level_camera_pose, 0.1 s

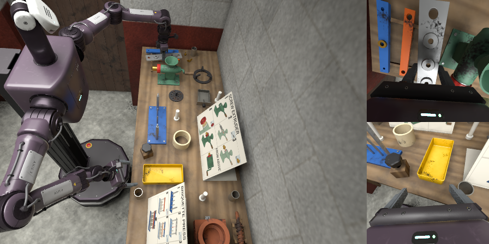R -133 1085 382, 64 71 29, 41 0 -91, 110. L -21 1040 1212, 0 100 0, 24 0 -97, 54. Base. Camera 1162, 10 83 54, 99 -12 0
R467771345564571529541500409110 L495760553500600500524500403054 B500500500

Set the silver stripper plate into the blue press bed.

L495748552500600500535500406044
